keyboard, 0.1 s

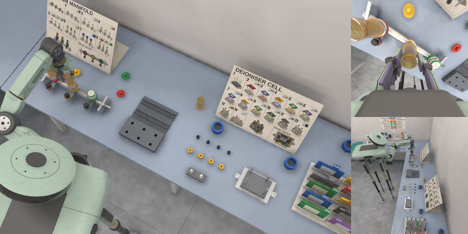R -542 1602 905, -1 100 0, 100 1 6, 36. Base. Camera 1771, -2 92 40, 100 2 0

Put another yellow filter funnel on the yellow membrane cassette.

> f1 x6
